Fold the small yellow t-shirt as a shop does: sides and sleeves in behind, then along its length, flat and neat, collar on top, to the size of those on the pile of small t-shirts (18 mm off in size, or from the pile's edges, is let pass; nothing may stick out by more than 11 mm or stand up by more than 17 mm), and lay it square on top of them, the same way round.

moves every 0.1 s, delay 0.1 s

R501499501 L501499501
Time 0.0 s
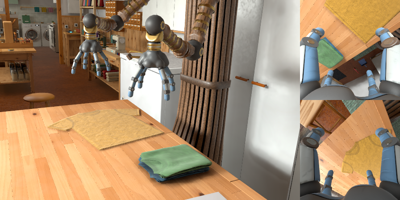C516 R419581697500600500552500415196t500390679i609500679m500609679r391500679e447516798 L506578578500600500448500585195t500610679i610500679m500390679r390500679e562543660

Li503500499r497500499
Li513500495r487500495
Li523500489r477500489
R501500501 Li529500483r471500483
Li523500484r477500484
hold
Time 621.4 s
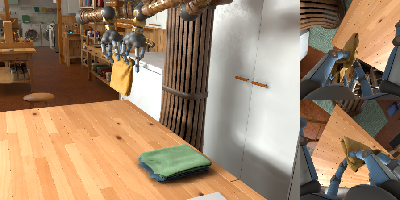C516 R451568710515597482527478406196t500358658i512499676m500620673r488501675e388508812 L478565679482596521524525406195t500651652i513499678m500379673r490501676e572464608

hold
B500502500
B500502500
B500503500
B500503500
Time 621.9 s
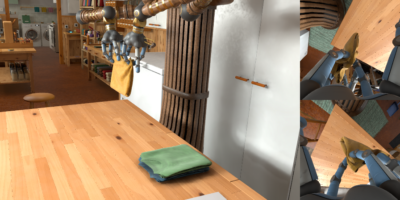C516 R452568709515597482527478406196t500358658i512499676m500620673r488501675e388508811 L479565678482596521524525406195t500651652i513499678m500379673r490501676e573464607

B500504500
B500504500
B500504500
B500504500
B500504500
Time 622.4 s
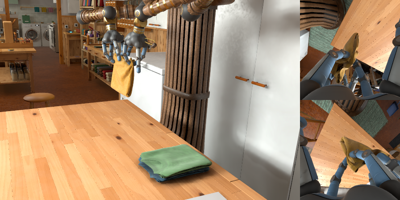C516 R453568707515597482527478406196t500358658i512499676m500620673r488501675e389508809 L480565676482596521524525406195t500651652i513499678m500379673r490501676e574464606

B500504500
B500505500
B500505500
B500505500
B500505500
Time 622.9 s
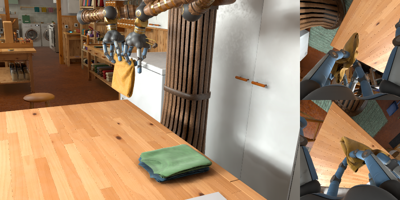C516 R455568705515597482527478406196t500358658i512499676m500620673r488501675e391508807 L481565674482596521524525406195t500651652i513499678m500379673r490501676e575464603

B500506500
B500505500
B500505500
B501505500
B501506500
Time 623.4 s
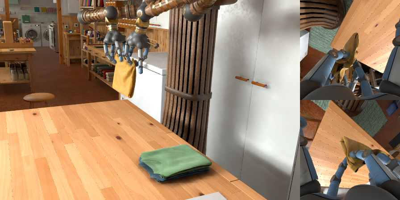C516 R456568702515597482527478406196t500358658i512499676m500620673r488501675e392508804 L482565671482596521524525406195t500651652i513499678m500379673r490501676e577464601

B500506500
B500506500
B500505500
B500505500
B500505500
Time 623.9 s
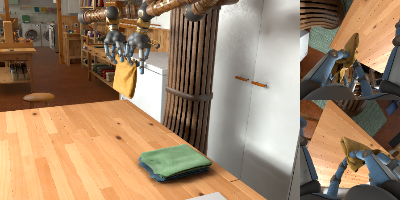C516 R458568700515597482527478406196t500358658i512499676m500620673r488501675e394508802 L484565668482596521524525406195t500651652i513499678m500379673r490501676e578464598

B500505500
B500504500
B500504500
B500505500
B500505500
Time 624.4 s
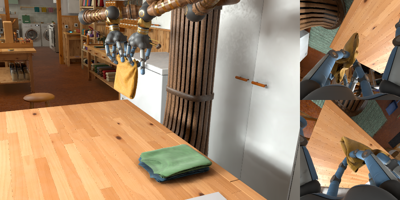C516 R459568698515597482527478406196t500358658i512499676m500620673r488501675e395508799 L485565666482596521524525406195t500651652i513499678m500379673r490501676e580464596

B500504500
B500503500
B500503500
B500503500
B500503500
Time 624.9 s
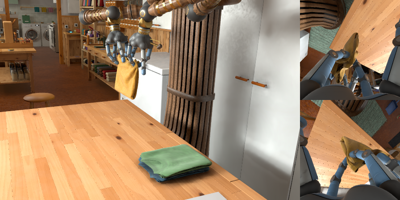C516 R460568696515597482527478406196t500358658i512499676m500620673r488501675e396508798 L486565665482596521524525406195t500651652i513499678m500379673r490501676e581464594

hold
B500502500
hold
B501502500
hold
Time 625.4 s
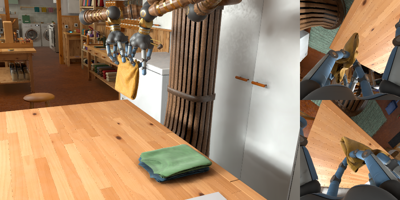C516 R460568695515597482527478406196t500358658i512499676m500620673r488501675e396508797 L487565664482596521524525406195t500651652i513499678m500379673r490501676e581464593

hold
hold
B500501500
B500502500
B500504500
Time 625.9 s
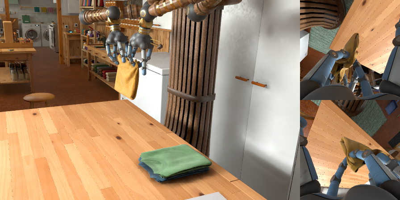C516 R460568695515597482527478406196t500358658i512499676m500620673r488501675e397508796 L487565663482596521524525406195t500651652i513499678m500379673r490501676e581464593

B500506500
B500508500
B500509500
B500509500
B500509500
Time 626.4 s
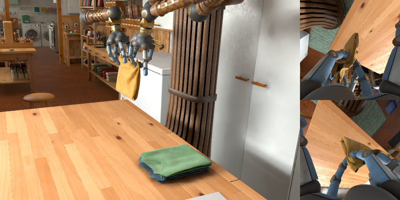C516 R463568690515597482527478406196t500358658i512499676m500620673r488501675e399508793 L489565659482596521524525406195t500651652i513499678m500379673r490501676e583464589

B500510501
B500510500
B500510500
B500509500
B501508500
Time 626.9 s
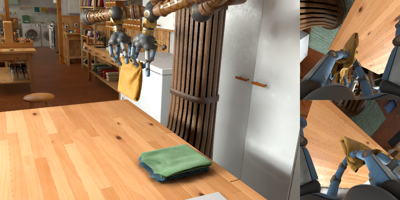C516 R466568686515597482527478406196t500358658i512499676m500620673r488501675e401508788 L492565655482596521524525406195t500651652i513499678m500379673r490501676e586464585

B501507500
B500506500
B500505500
hold
B500501500
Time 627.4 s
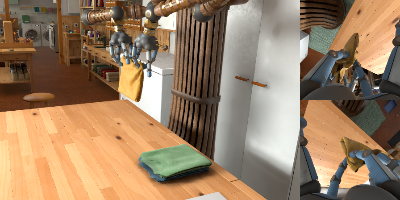C516 R467568684515597482527478406196t500358658i512499676m500620673r488501675e403508786 L493565652482596521524525406195t500651652i513499678m500379673r490501676e588464582

hold
B500501500
hold
B500501500
B500502500
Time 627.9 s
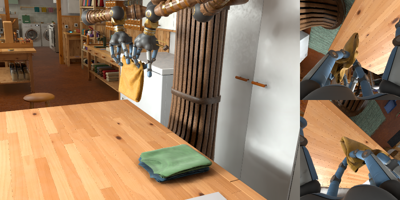C516 R467568683515597482527478406196t500358658i512499676m500620673r488501675e403508785 L493565652482596521524525406195t500651652i513499678m500379673r490501676e588464582

hold
B500502500
B500503500
B500504500
B500503500
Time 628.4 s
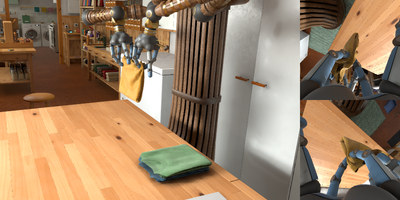C516 R468568682515597482527478406196t500358658i512499676m500620673r488501675e404508784 L494565651482596521524525406195t500651652i513499678m500379673r490501676e589464581

B500503500
B500504500
B500504500
B500504500
B500505501
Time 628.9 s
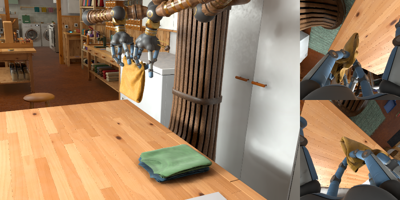C516 R469568680515597482527478406196t500358658i512499676m500620673r488501675e405508782 L495565649482596521524525406195t500651652i513499678m500379673r490501676e590464579

B500505500
B500505500
B500505500
B500505500
B501505500
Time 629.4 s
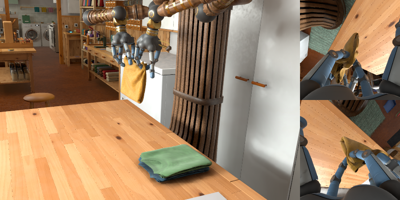C516 R470568678515597482527478406196t500358658i512499676m500620673r488501675e406508780 L497565647482596521524525406195t500651652i513499678m500379673r490501676e591464577

B501505500
B500506500
B500506500
B500505500
B500505500
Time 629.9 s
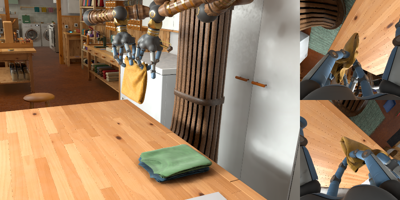C516 R472568675515597482527478406196t500358658i512499676m500620673r488501675e408508777 L498565644482596521524525406195t500651652i513499678m500379673r490501676e593464574

B500506500
B500506500
B500505500
B500505500
B500505500
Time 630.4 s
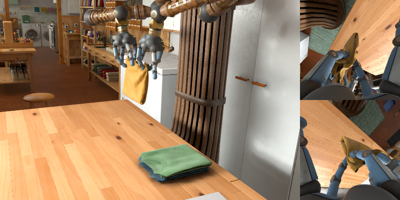C516 R473568673515597482527478406196t500358658i512499676m500620673r488501675e409508775 L500565642482596521524525406195t500651652i513499678m500379673r490501676e594464572

B500505500
B500504500
B500504500
B500504501
B500504500
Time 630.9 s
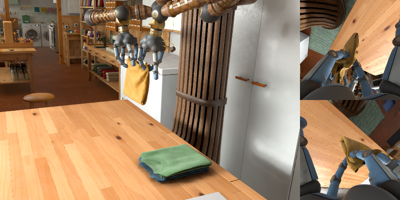C516 R475568671515597482527478406196t500358658i512499676m500620673r488501675e410508773 L501565640482596521524525406195t500651652i513499678m500379673r490501676e596464570

B500504500
B501503500
B501503500
B500503500
hold
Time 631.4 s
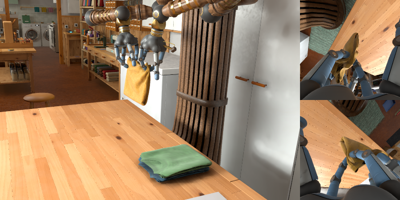C516 R475568669515597482527478406196t500358658i512499676m500620673r488501675e411508771 L502565638482596521524525406195t500651652i513499678m500379673r490501676e596464568

B500502500
hold
B500502500
hold
hold
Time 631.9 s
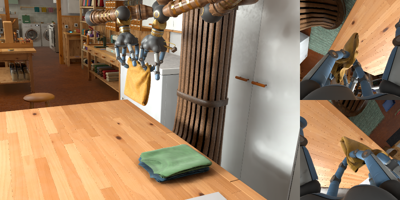C516 R476568668515597482527478406196t500358658i512499676m500620673r488501675e412508770 L502565637482596521524525406195t500651652i513499678m500379673r490501676e597464567

hold
B500501500
hold
B500501500
B500501500
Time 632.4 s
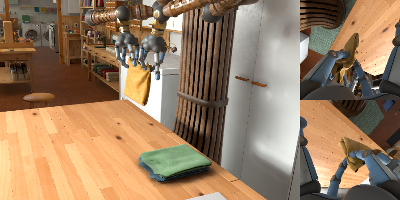C516 R476568668515597482527478406196t500358658i512499676m500620673r488501675e412508770 L502565637482596521524525406195t500651652i513499678m500379673r490501676e597464567

B500502500
B500503500
B500504500
B500504500
B500505500
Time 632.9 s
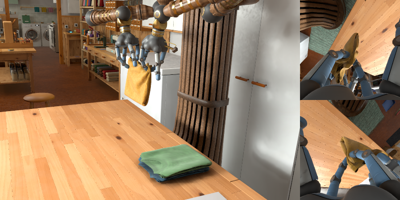C516 R477568667515597482527478406196t500358658i512499676m500620673r488501675e413508768 L503565636482596521524525406195t500651652i513499678m500379673r490501676e598464566

B500506500
B500507500
B500508500
B501509500
B501509500
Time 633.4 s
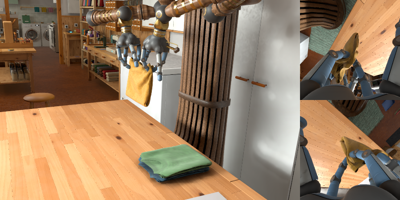C516 R479568663515597482527478406196t500358658i512499676m500620673r488501675e415508765 L506565632482596521524525406195t500651652i513499678m500379673r490501676e600464562

B500509500
B500510500
B500510500
B500510501
B500511501
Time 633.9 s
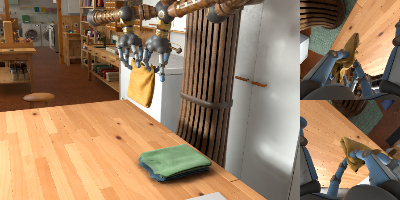C516 R482568659515597482527478406196t500358658i512499676m500620673r488501675e417508760 L508565628482596521524525406195t500651652i513499678m500379673r490501676e603464558

B501511500
B501511500
B500510500
B500510500
R501499502 B500510500
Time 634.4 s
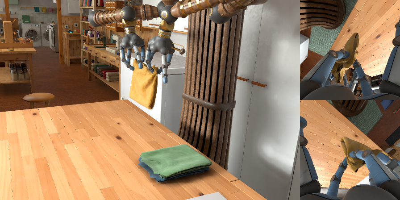C516 R485568653515597482527478406196t500358658i512499676m500620673r488501675e420508755 L511565622482596521524525406195t500651652i513499678m500379673r490501676e606464552

B500509500
B500508500
B500508500
B500508500
B500507500
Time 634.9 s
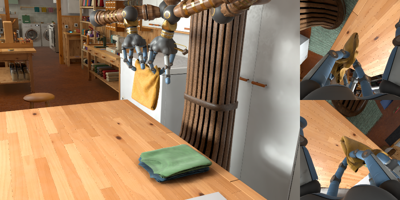C516 R487568650515597482527478406196t500358658i512499676m500620673r488501675e423508751 L513565618482596521524525406195t500651652i513499678m500379673r490501676e608464549

B501505500
B501504500
B500504500
hold
B500502500
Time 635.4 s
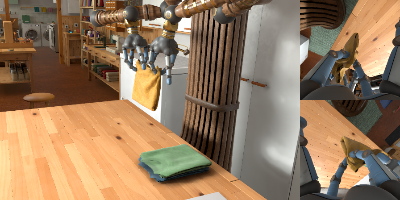C516 R488568647515597482527478406196t500358658i512499676m500620673r488501675e424508749 L514565616482596521524525406195t500651652i513499678m500379673r490501676e609464546

hold
hold
hold
hold
B500501500
B500502500
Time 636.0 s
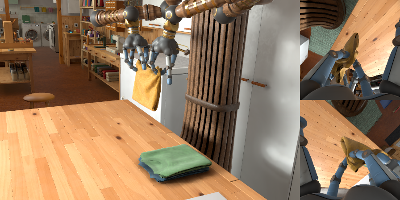C516 R488568647515597482527478406196t500358658i512499676m500620673r488501675e424508749 L515565616482596521524525406195t500651652i513499678m500379673r490501676e609464546

B500502500
B500503500
B500503500
B500503500
B500503500
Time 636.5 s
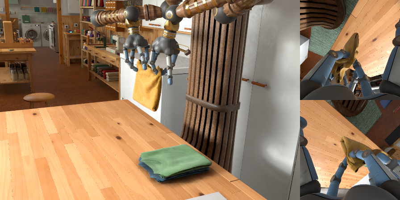C516 R489568646515597482527478406196t500358658i512499676m500620673r488501675e425508747 L515565615482596521524525406195t500651652i513499678m500379673r490501676e610464545

B500504500
B500504500
B500504500
B500504500
B500505500
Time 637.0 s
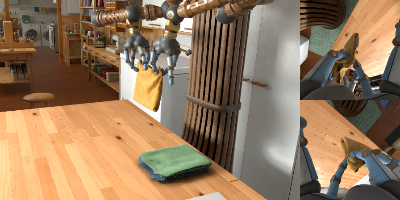C516 R490568644515597482527478406196t500358658i512499676m500620673r488501675e426508746 L517565613482596521524525406195t500651652i513499678m500379673r490501676e611464543

B500505500
B500505500
B500505500
B501505500
B501505500
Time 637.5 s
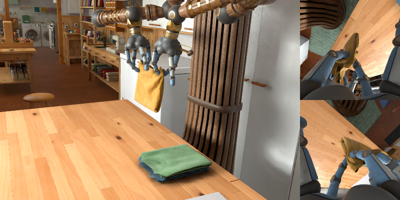C516 R492568642515597482527478406196t500358658i512499676m500620673r488501675e427508743 L518565611482596521524525406195t500651652i513499678m500379673r490501676e613464541

B500505500
B500505500
B500506500
B500506501
B500505500
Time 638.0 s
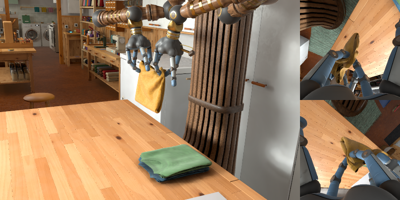C516 R493568639515597482527478406196t500358658i512499676m500620673r488501675e429508740 L520565608482596521524525406195t500651652i513499678m500379673r490501676e614464538

B500505500
B500506500
B500505500
B500505500
B500505500
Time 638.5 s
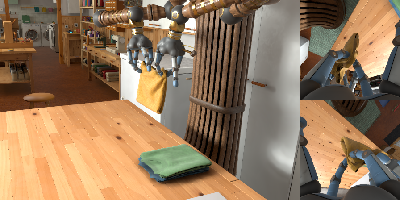C516 R494568637515597482527478406196t500358658i512499676m500620673r488501675e430508738 L521565606482596521524525406195t500651652i513499678m500379673r490501676e616464536

B500505500
B500504500
B500504500
B500504500
B501504500
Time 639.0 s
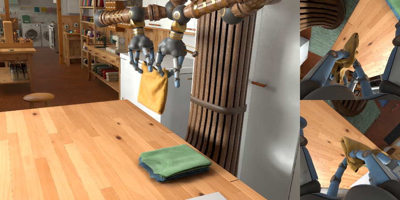C516 R496568635515597482527478406196t500358658i512499676m500620673r488501675e431508736 L522565604482596521524525406195t500651652i513499678m500379673r490501676e617464534

B501504500
B500504500
B500503500
B500502500
B500502500
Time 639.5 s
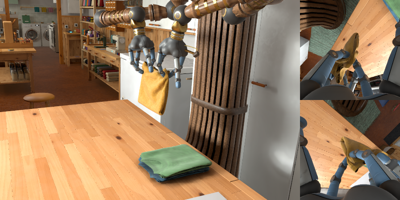C516 R497568633515597482527478406196t500358658i512499676m500620673r488501675e432508734 L523565602482596521524525406195t500651652i513499678m500379673r490501676e618464532

B500502500
B500502500
hold
hold
B500501500
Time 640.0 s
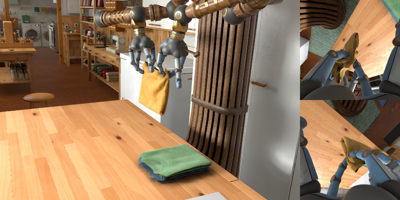C516 R497568632515597482527478406196t500358658i512499676m500620673r488501675e433508734 L524565601482596521524525406195t500651652i513499678m500379673r490501676e618464531

hold
hold
B500501500
hold
B500501500
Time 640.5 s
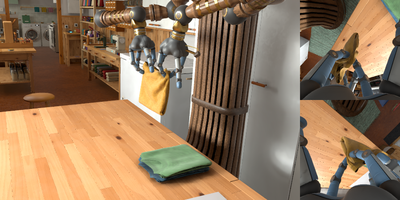C516 R497568632515597482527478406196t500358658i512499676m500620673r488501675e433508733 L524565601482596521524525406195t500651652i513499678m500379673r490501676e619464531

B500502500
B500503500
B500503500
B500504500
B500506500
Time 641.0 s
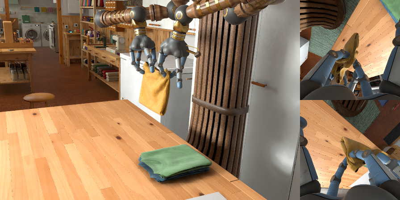C516 R498568631515597482527478406196t500358658i512499676m500620673r488501675e434508732 L524565600482596521524525406195t500651652i513499678m500379673r490501676e619464530

B500507500
B500507501
B500507501
B501508500
B501509499
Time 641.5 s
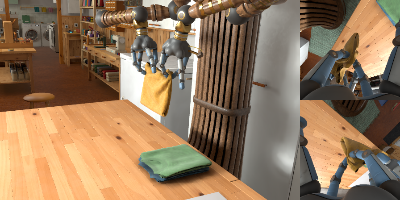C516 R500568627515597482527478406196t500358658i512499676m500620673r488501675e436508728 L527565596482596521524525406195t500651652i513499678m500379673r490501676e622464526

B500510500
B500510500
B500510500
B500511500
B500511501
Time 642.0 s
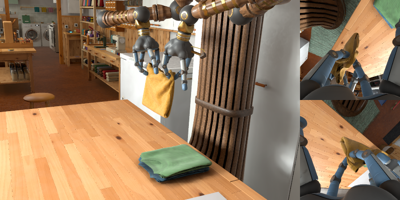C516 R503568623515597482527478406196t500358658i512499676m500620673r488501675e439508724 L529565592482596521524525406195t500651652i513499678m500379673r490501676e624464522

B501511500
B501510500
B500510500
B500510500
B500510500
